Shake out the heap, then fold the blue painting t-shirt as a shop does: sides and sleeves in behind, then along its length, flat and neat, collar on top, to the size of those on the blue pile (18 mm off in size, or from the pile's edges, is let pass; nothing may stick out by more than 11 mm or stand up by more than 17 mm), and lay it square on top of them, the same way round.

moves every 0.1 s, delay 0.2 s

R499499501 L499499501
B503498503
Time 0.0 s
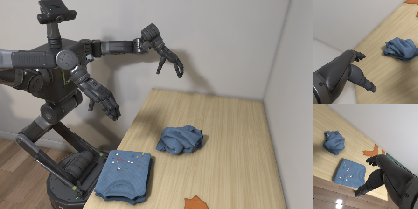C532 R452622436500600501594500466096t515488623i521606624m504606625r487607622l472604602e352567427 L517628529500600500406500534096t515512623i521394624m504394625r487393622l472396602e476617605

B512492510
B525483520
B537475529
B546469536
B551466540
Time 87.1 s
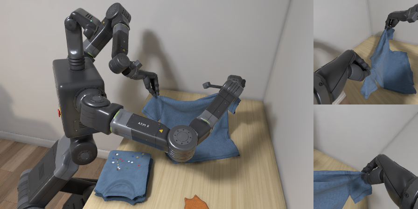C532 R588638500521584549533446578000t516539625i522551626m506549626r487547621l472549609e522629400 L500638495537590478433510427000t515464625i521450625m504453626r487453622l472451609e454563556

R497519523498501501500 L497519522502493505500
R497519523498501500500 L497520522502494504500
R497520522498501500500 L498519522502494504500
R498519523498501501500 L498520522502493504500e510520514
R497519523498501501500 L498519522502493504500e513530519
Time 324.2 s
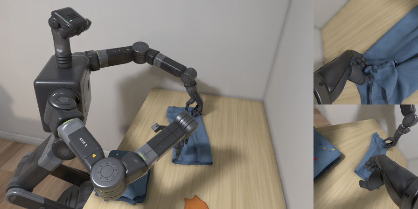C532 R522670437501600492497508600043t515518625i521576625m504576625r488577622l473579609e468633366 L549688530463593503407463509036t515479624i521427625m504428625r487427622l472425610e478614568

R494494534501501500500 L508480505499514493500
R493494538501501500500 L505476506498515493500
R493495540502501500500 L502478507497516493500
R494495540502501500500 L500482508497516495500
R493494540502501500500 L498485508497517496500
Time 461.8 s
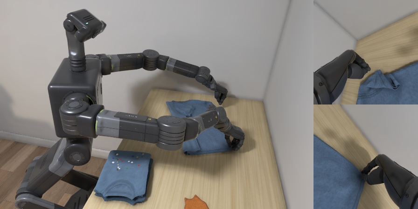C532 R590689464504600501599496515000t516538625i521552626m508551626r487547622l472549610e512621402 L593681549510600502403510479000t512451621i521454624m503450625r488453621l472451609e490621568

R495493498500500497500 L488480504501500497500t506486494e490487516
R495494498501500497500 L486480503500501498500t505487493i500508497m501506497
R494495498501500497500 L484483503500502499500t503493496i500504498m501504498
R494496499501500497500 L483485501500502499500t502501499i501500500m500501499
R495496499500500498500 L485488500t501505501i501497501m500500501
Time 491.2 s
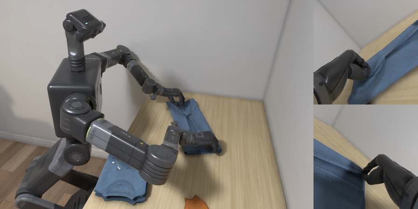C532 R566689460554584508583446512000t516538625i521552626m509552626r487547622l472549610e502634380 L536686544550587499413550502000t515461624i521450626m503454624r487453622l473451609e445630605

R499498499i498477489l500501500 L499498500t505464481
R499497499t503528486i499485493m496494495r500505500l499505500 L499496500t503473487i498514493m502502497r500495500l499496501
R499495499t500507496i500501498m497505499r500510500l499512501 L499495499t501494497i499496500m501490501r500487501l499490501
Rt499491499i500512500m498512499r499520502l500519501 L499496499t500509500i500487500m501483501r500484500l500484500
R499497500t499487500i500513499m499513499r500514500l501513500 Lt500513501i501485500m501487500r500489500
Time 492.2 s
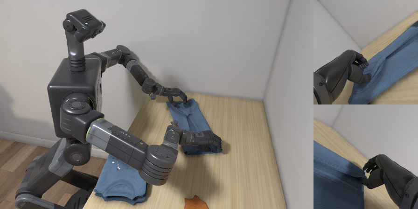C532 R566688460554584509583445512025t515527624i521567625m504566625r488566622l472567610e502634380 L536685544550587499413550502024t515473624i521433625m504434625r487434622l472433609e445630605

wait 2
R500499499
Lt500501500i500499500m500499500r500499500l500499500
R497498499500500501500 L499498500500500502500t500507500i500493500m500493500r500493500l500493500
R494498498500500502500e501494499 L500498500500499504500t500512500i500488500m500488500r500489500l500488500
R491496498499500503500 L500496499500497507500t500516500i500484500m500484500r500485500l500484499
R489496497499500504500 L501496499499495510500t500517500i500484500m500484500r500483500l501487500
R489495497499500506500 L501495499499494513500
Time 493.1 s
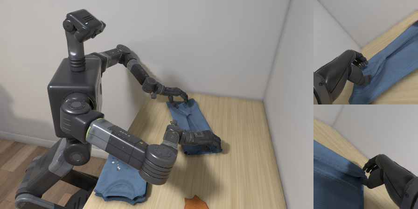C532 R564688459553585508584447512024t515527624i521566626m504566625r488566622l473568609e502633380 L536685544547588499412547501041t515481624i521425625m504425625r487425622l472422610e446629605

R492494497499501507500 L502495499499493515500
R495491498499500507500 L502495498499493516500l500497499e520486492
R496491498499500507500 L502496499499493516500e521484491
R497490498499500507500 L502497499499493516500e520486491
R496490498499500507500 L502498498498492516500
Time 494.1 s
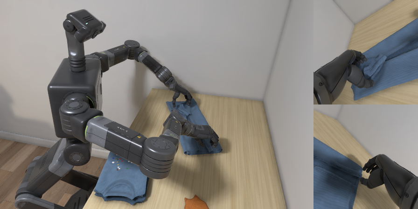C532 R559681457532595505594468514024t515527624i521566626m504566625r488566622l473568609e502623377 L536683543498600498403497475069t515496624i521411625m504411625r487410622l472409608e462620598

R499492500 L500499497498495508500
R499494500500500502500 L500500498499497505500
hold
hold
hold
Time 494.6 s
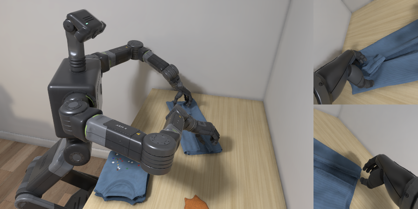C532 R558677457525597504596474514024t515527624i521566626m504566625r488566622l473568609e502619377 L537683541484598494407482466069t515496624i521411625m504411625r487410622l472409608e468618594

L498500499500499500500
L498501497500498500500
L497502494501497500500
L496502493501497500500
L493501492
L490500492
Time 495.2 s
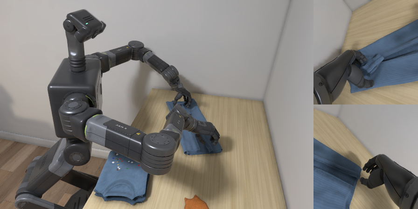C532 R558677457525597504596474514024t515527624i521566626m504566625r488566622l473568609e502619377 L536684539484598494409483463069t515496624i521411625m504411625r487410622l472409608e469619593

L487500491
L485500492
L485500492
L485499492e499497501
L485499492
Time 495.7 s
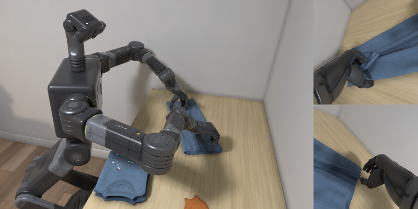C532 R558677457526597504596474514024t515527624i521566626m504566625r488566622l473568609e502619377 L530685535484599494409483462069t515496624i521411625m504411625r487410622l472409608e469620593

L486499493500501501500
L486500493499501502500
L486499493499501502500
L487499494499502501500
L488499494500502501500
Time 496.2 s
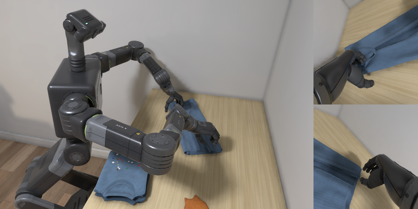C532 R558677457526597504596474514024t515527624i521566626m504566625r488566622l473568609e502619377 L523685532482598493409481463069t515496624i521411625m504411625r487410622l472409608e468619593

L491499496500501501500
L493499496
hold
hold
hold
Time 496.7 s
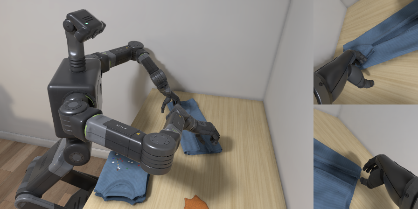C532 R558677457525597504596474514024t515527624i521566626m504566625r488566622l473568609e502619377 L519685530481598493409480465069t515496624i521411625m504411625r487410622l472409608e468620594

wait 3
L497493499500502499500t500494500i500507500m500506500r500505500l500507501
L494486497500504498500t500488500i500511500m500511500r500511500
L495479497501506497500t500494500i500503500m500501500r500507500l500506500
L497475497501508496500t501483499i499509500m500504500r500507500l500506500
L500472497501510494500t500498500i500503500m500504500r500503500l500503500e493486505
L503471497501512494500t500499500m500505500l500502500
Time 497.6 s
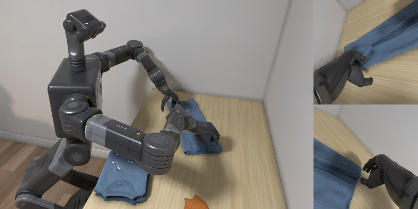C532 R558677457526597504596474514024t515527624i521566626m504566625r488566622l473568609e502619377 L517680529484599495406483471054t515487624i521419625m504417625r487419622l473417609e466617595

L508473496501513494500m500503500l500501500
R499499500 L512476494501513494500
L516480493501512494500
L517484492500511494500
L515489493500509495500
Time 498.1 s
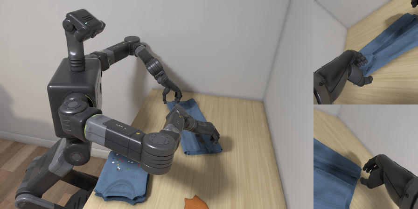C532 R558677457525597504596474514024t515527624i521566626m504566625r488566622l473568609e502619377 L521668527492600499401492489045t515483624i521423625m504423625r487422622l473420609e464612596

L512493495500506496500
L507496497500503498500
hold
hold
hold
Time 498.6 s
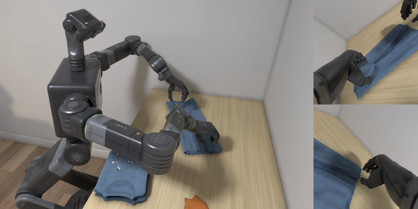C532 R558677457525597504596474514024t515527624i521566626m504566625r488566622l473568609e502619377 L528663524499600500400499503045t515483624i521423625m504423625r487422622l473420609e466611595

B504498498
B513494492
B523490486
B526489485
B518492490
hold
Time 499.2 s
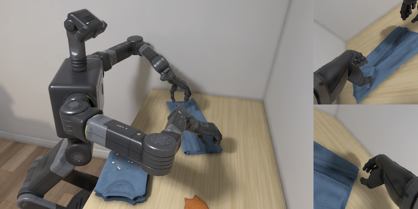C532 R562676454526596503596474512024t515527624i521566626m504566625r488566622l473568609e505618374 L533662521500600499400500505045t515483624i521423625m504423625r487422622l473420609e473611593

hold
hold
hold
hold
hold
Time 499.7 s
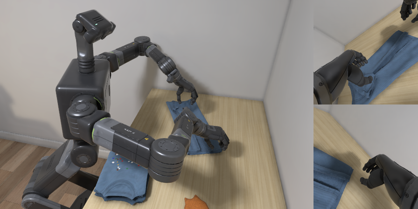C532 R566676449526596503596474510024t515527624i521566626m504566625r488566622l473568609e508618370 L539662517500600500400500507045t515483624i521423625m504423625r487422622l473420609e479611591

hold
hold
hold
hold
R496499500500497500500t500496500i500504500m500503500r500504500l500504500 L503499497500502500500t500501500m500499500
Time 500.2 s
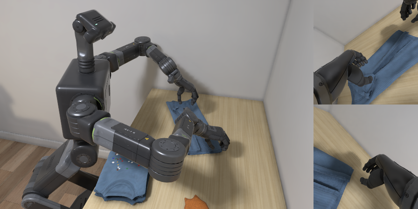C532 R567677449526597503596474510024t515527624i521566626m504566625r488566622l473568609e508618371 L540663517499600500400499507045t515483624i521423625m504423625r487422622l473420609e480611590

R493499501499494501500t500491500i500509500m500509500r500510500l500510500 L507500493500505500500
R488497502499491502500t500489500i500511500m500511500r500511500l500511500 L510499489500508500500
R485496503499488502500 L512499487500510500500
R482497503499485502500 L515500484500512499500
R481497504499484502500 L516501482500514499500
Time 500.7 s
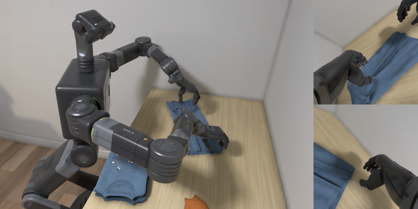C532 R565677450524597504595476518040t515520625i521574626m504574625r488575622l473577610e507618369 L542663515499600500401499513046t515484624i521423625m504422625r487422622l473420609e481611589

R481497504499483503500 L516501481500514500500
R482497504498483503500e493489491 L517501481500514500500
R483498504498483503500e494489493 L516501481500514499500
R484498504498483502500e494490493 L515501481500515499500
R485498504499483503500e495490495 L514501480499515499500
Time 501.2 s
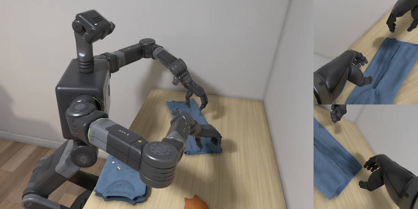C532 R555676452518598507586481546047t515516624i521578626m504578625r488578622l473580609e502613363 L552664505499600500407499538046t515484624i521423625m504422625r487422622l473420609e489613582

R486499504499483503500e496488496 L513502480499514500500
R487499504499483503500 L513503481500514500500
R488498503498483503500 L513503480500514499500
R490498503498484503500 L511503480500514499500
R491498504498483502500 L510502480499514499500
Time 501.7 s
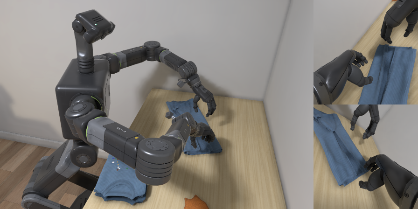C532 R548676454511599509571486569047t515516624i521578626m504578625r488578622l473580609e500609361 L558665496499600500419499558046t515484624i521423625m504422625r487422622l473420609e495614575

R492500504498483501500 L510504481500514500500
R492500503498483501500 L510505480500514500500e512505479
R493501503498483501500 L509506479500514500500
R493502503498483500500 L509507479500514499500
R493503504497483500500 L508510479500514499500
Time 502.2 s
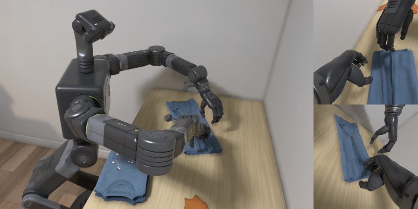C532 R544676455504600507546491588047t515516624i521578626m504578625r488578622l473580609e501603363 L565668484500600500437500578046t515484624i521423625m504422625r487422622l473420609e502618563

R493504503497483500500 L508510479499514500500
R494504503498483500500 L506511479499514500500
R494505503498483501500 L506512479500514499500
R494505504498483501500e508511509 L506514478500514499500
R495506503498483500500 L505514478500514500500
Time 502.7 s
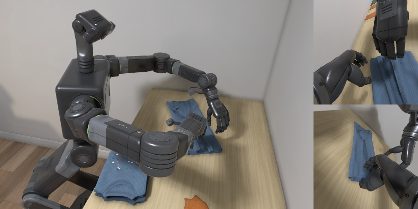C532 R541678456502600505521495598047t515516624i521578626m504578625r488578622l473580609e503607364 L569673474499600500457500590046t515484624i521423625m504422625r487422622l473420609e506623553

R497506503497484500500 L504513479500513500500
R498505502497486500500 L503512482500512499500
R498504503498489500500 L502509486500509499500
R499503502499492500500 L501507490500507500500
hold
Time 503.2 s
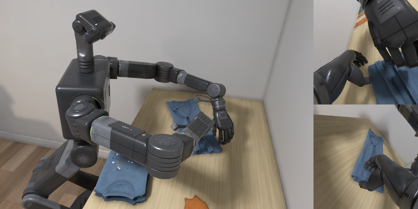C532 R539681457500600501493499600047t515516624i521578626m504578625r488578622l473580609e506612369 L572680463500600500479500598046t515484624i521423625m504422625r487422622l473420609e509629536

R499499501
hold
R499499501500500500500
R499499501
hold
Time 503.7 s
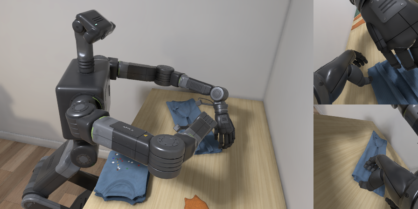C532 R539682458500600500485500599047t515516624i521578626m504578625r488578622l473580609e507614370 L573682461500600500485500599046t515484624i521423625m504422625r487422622l473420609e510630530

hold
hold
hold
R499499502
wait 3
R499501500 L498501501
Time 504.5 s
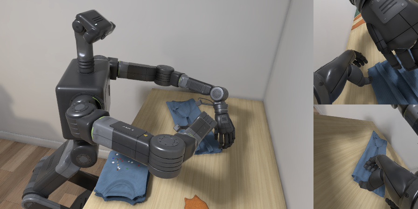C532 R539682458500600500485500599047t515516624i521578626m504578625r488578622l473580609e508614370 L573682461500600500485500599046t515484624i521423625m504422625r487422622l473420609e510630530

R499504499501500500500 L498504500501500500500
R499508498503500500500 L498508500502500500500
R499510498504500500500 L498509499503500500500
R499511498504500501500 L498511499503500500500
R499510499504500501500 L498511499503500500500
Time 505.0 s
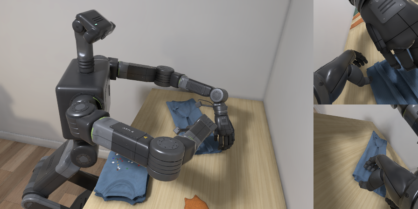C532 R539686458500600504485496599047t515516624i521578626m504578625r488578622l473580609e507617369 L572685460499600502485498599046t515484624i521423625m504422625r487422622l473420609e510631529

R499508499504500500500 L497509499
R498506499503500500500 L497505499502500500500
R499503500 L498502501
R499500501 L499500501
hold
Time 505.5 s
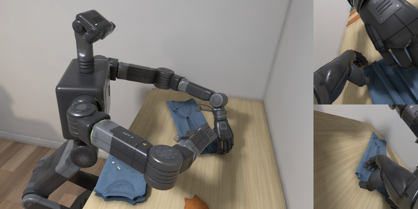C532 R539690457499600509485490598047t515516624i521578626m504578625r488578622l473580609e505622367 L572690460499600506485494599046t515484624i521423625m504422625r487422622l473420609e509632527

hold
hold
R499500501
R499501501 L499501501
R499502501 L499502501
R499502501 L499503501
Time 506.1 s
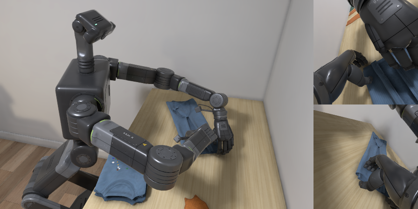C532 R539690457499600509485490598047t515516624i521578626m504578625r488578622l473580609e505622367 L572690460499600506485494599046t515484624i521423625m504422625r487422622l473420609e509633526

R499503501 L498502501
R499503501 L498503501
R499503501 L499503501
R499503501 L499503501
L499503501
